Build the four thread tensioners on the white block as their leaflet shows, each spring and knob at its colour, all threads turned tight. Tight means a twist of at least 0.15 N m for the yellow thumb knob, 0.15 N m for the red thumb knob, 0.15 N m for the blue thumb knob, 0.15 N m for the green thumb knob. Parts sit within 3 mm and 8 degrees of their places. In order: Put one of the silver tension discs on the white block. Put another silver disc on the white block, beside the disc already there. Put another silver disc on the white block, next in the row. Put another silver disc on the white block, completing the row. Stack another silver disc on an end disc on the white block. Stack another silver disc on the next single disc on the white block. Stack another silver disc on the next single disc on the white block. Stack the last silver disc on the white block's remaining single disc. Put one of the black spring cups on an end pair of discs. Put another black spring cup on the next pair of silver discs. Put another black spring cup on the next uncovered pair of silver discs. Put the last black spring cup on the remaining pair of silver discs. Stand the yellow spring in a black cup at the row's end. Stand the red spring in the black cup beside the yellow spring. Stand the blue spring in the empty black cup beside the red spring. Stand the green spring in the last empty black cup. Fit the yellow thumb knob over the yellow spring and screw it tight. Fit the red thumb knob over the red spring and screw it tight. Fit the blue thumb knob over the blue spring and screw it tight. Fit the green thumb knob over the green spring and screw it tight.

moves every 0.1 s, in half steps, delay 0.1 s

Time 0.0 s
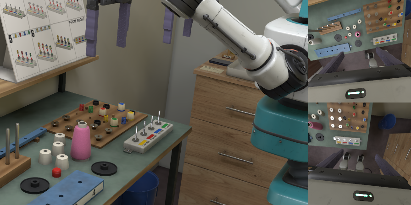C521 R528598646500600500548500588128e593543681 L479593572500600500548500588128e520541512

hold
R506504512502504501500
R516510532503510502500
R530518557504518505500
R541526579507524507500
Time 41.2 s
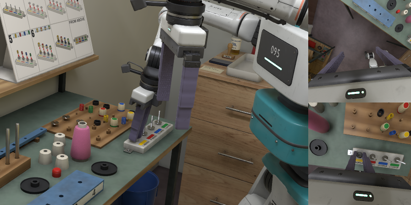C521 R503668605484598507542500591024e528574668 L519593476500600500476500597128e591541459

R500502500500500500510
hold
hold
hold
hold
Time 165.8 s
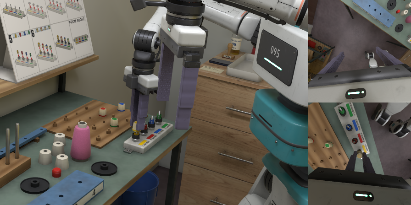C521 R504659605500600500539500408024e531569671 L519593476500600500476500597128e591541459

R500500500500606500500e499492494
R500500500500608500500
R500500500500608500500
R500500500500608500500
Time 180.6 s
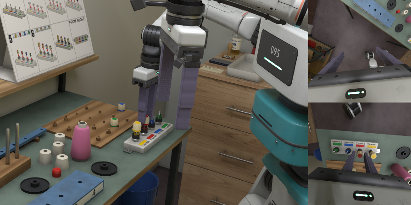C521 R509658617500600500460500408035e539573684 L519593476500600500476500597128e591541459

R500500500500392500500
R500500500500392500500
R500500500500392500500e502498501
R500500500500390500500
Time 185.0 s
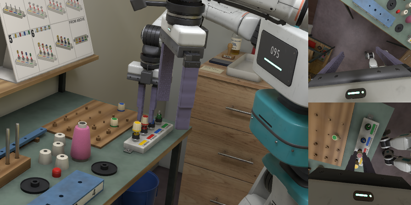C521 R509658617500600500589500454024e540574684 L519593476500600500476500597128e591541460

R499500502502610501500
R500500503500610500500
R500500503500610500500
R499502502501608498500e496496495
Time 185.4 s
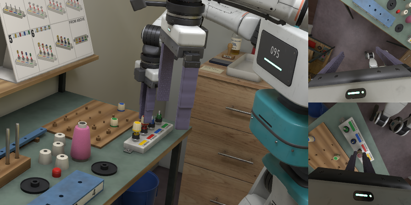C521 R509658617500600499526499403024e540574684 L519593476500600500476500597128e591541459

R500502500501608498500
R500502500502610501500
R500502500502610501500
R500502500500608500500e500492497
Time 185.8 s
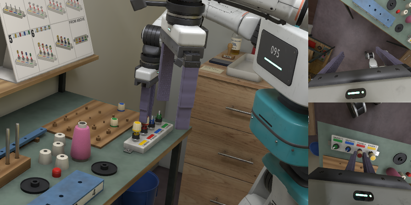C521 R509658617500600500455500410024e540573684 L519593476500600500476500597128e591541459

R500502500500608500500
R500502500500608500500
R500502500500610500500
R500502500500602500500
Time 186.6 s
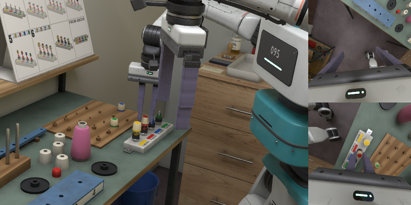C521 R509658617500600500400500510024e539573684 L519593476500600500476500597128e591541459

R500502500500500500511
Re500490497
hold
hold
hold
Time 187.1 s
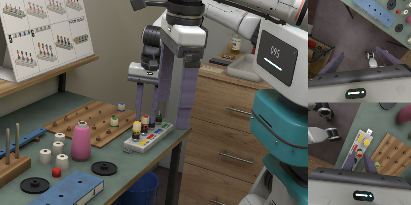C521 R509658617500600500400500510035e539572683 L519593476500600500476500597128e591541459

R500498500
R500498500500474500500
R500500500500432500500
R500500500500402500500
R500500500500392500500
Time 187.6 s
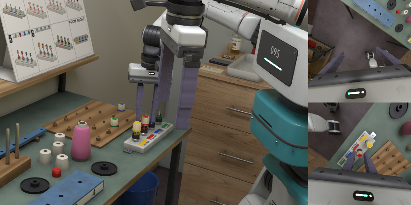C521 R509658617500600500403500477035e539572684 L519593476500600500476500597128e591541459

R500500500500390500500e500500500
R500500500500390500500
R498500499500392500500
R500500500500392500500
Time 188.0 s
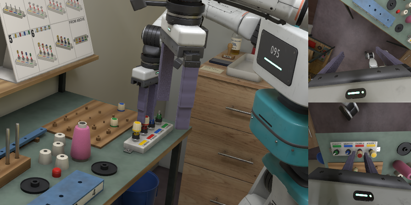C521 R509658617500600500460500408035e539573684 L519593476500600500476500597128e591541459

R500500500500390500500e500500500
R500500500500390500500
R500500500500392500500
R499502502500392500500e502496501
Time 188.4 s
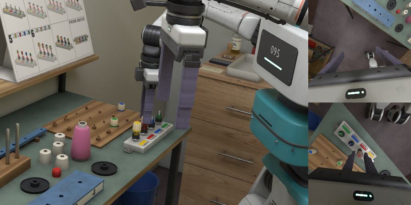C521 R509658617500600500531500405035e539573684 L519593476500600500476500597128e591541459

R500500500500390500500
R500498500500390500500
R500500500500392500500
R500502500500392500500
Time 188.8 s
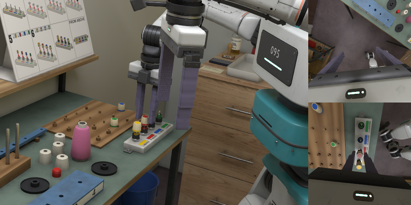C521 R509658617500600500591500458035e539573684 L519593476500600500476500597128e591541459

R500500500500392500500e500500500
R500500500500392500500
R500500500500390500500
R500500500500390500500e500500500
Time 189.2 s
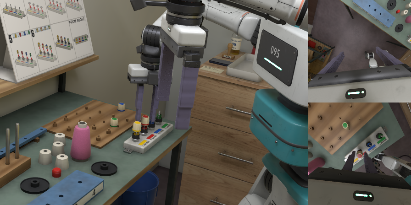C521 R509658617500600500593500538035e540574684 L519593476500600500476500597128e591541459

R500500500500392500500
R500500500500392500500
R500500500501390498500e498498499
R500500500500390500500
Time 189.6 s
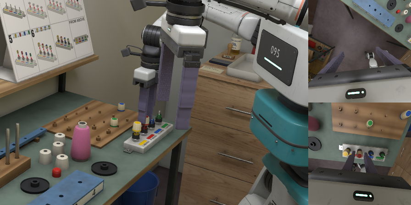C521 R509658617500600500535500594035e540575685 L519593476500600500476500597128e591541459

R500500500500392500500
R500500500502392501500e498500499
R500500500500390500500
R500500500500390500500
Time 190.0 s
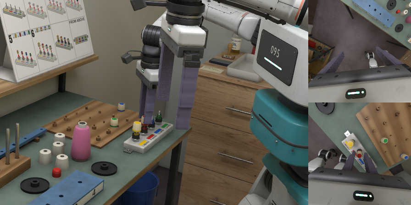C521 R509658617500600500455500589035e540575684 L519593476500600500476500597128e591541459

R500500500500416500500e500498500
R500500500500460500500
hold
hold
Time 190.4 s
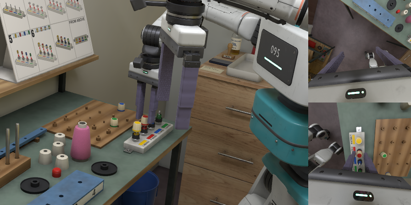C521 R509658617500600500419500558035e540575684 L519593476500600500476500597128e591541459

R500500500500500500465
hold
hold
hold
hold
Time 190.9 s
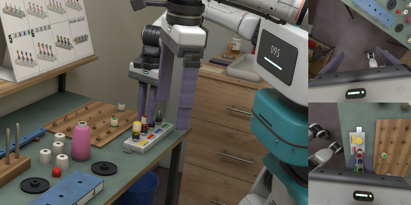C521 R509658617500600500418500558024e540575684 L519593476500600500476500597128e591541459

hold
R499500502502526501500
R499500502502570501500
R499500502500598500500e500496497
R499500502500606500500
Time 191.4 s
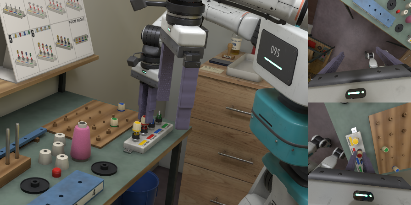C521 R509658617500600500442500582024e540575684 L519593476500600500476500597128e591541459

R499500502500608500500
R499500502500610500500
R499500502500610500500e500494497
R499500502500610500500
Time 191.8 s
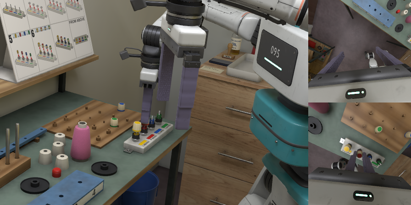C521 R510658617500600500520500598024e540575684 L519593476500600500476500597128e591541459

R499500502500610500500
R499500502500608500500
R499500502500608500500e500498500
R499500502501610498500
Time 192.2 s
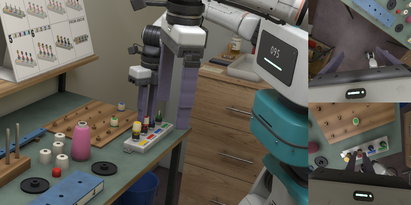C521 R509658617500600499590500543024e540574684 L519593476500600500476500597128e591541459

R499500502501610498500
R499500502500608500500e500494497
R499500502500608500500
R499500502500610500500
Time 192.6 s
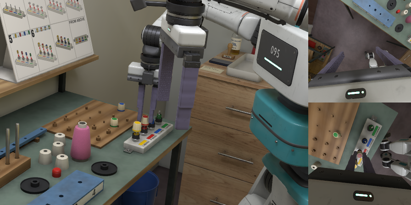C521 R509658617500600500593500463024e540574684 L519593476500600500476500597128e591541459

R499500502500610500500
R499500502500608500500e498498496
R499502502500608500500
R499502502500610500500
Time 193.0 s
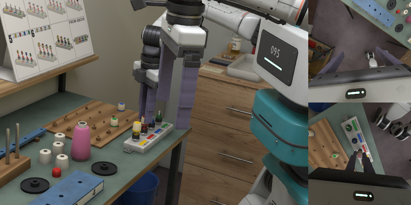C521 R509658617500600500546500411024e539574684 L519593476500600500476500597128e591541459

R499502502500610500500e500494497
R499502502500610500500
R500502500500608500500
R500502500500608500500
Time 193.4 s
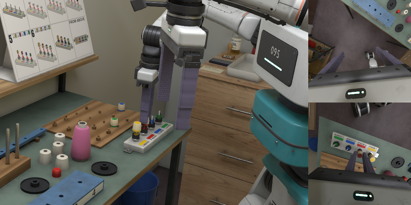C521 R509658617500600500465500406024e539573684 L519593476500600500476500597128e591541459

R500502500500610500500e500494500
R500502500500610500500
R500502500500608500500
R500502500500608500500
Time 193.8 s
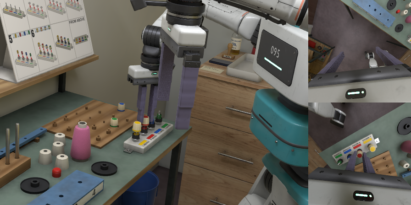C521 R509658617500600500404500471024e539573684 L519593476500600500476500597128e591541459

R500502500500584500500e500496500
R500502500500542500500
hold
hold
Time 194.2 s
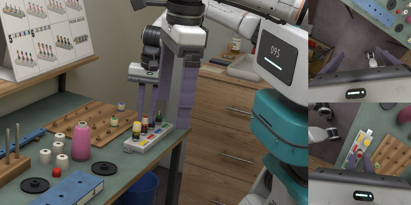C521 R509658617500600500400500510024e539572684 L519593476500600500476500597128e591541459

R500502500500500500511
hold
hold
hold
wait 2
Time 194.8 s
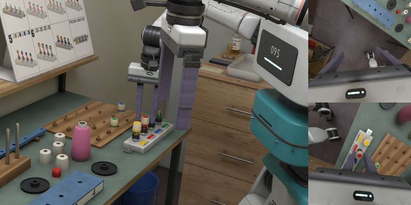C521 R509658617500600500401500510035e539572684 L519593476500600500476500597128e591541459

R500498500500492500500
R500498500500454500500
R500500500500412500500
R500500500500394500500
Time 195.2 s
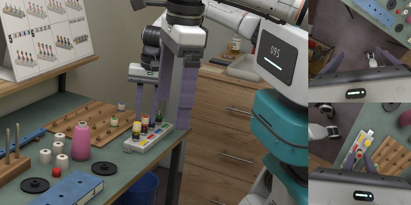C521 R509658617500600500400500495035e539572684 L519593476500600500476500597128e591541459

R500500500500392500500e500500500
R500500500500392500500
R500500500500390500500
R499500502500390500500e502498501
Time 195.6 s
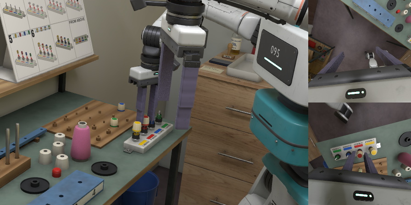C521 R509658617500600500434500425035e539573684 L519593476500600500476500597128e591541459

R500500500500392500500
R498500499500392500500
R500500500500390500500
R500500500500390500500e500500500
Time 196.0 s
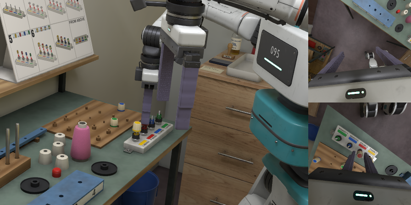C521 R509658617500600500521500402035e539574684 L519593476500600500476500597128e591541459

R500500500500392500500
R500500500500392500500
R500500500500390500500e502496501
R500500500500390500500
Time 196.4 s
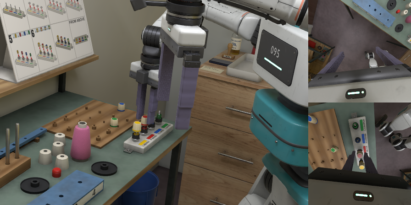C521 R509658617500600500586500449035e539574684 L519593476500600500476500597128e591541459

R500500500500392500500
R500500500501392498500
R500500500501392498500e498498499
R500500500500390500500
